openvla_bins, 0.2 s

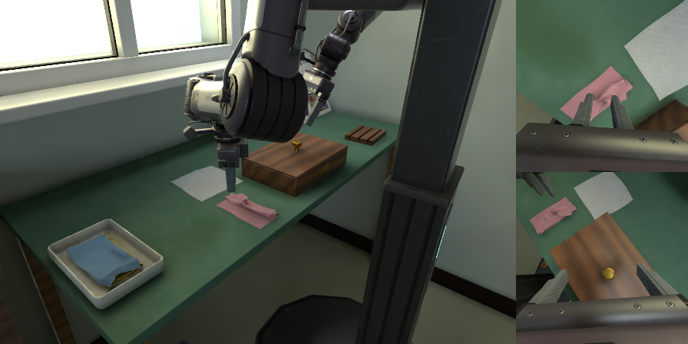R 124 -167 994, -44 86 27, -32 -43 85, 110. L -67 27 842, 2 87 50, -5 -50 86, 28. Base. Camera 482, 0 -89 -45

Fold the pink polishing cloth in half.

128 128 128 128 128 128 255 126 127 133 125 104 115 74 128 128 128
